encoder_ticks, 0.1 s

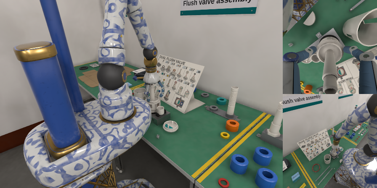R joints -38 19 -19 139 17 23 -20, 339 105 137, 0 1 -100, 92 40 0, 80, tips 0 -48 146, 42 24 147, -42 24 146. Torso joints 586. Base. Camera -210 -574 593, 51 73 -45, 79 -60 -8
1618,2270,1832,3633,2244,2310,1823,80,0,-48,146,42,24,147,-42,24,146,586,0,0,2048

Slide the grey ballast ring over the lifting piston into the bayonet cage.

1616,2268,1830,3632,2242,2312,1825,79,0,-46,146,40,23,147,-40,23,146,586,0,0,2048
